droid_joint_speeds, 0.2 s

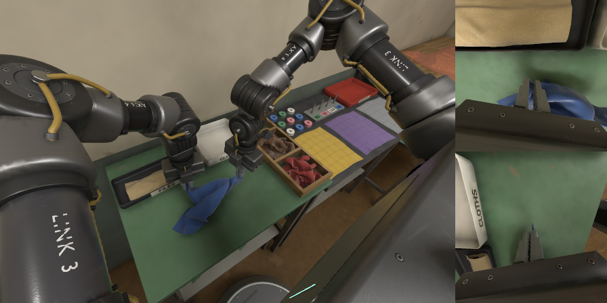R joints 111 12 -125 118 -54 5 92, 440 -118 79, 0 0 -100, -99 -16 0, 2. L joints 105 0 -124 93 -55 14 -14, 512 41 55, 0 -1 -100, -28 -96 1, 9. Torso joints 754. Base. Camera 161 175 615, 52 -43 -74, -60 -80 5

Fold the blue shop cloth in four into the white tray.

[0.15, -0.04, 0.08, 0.01, -0.02, 0.17, -0.46, 0.97, 0.17, 0.16, 0.13, 0.29, -0.10, 0.01, 0.22, 0.96, 0.000, 0.000, 0.000, 0.00]
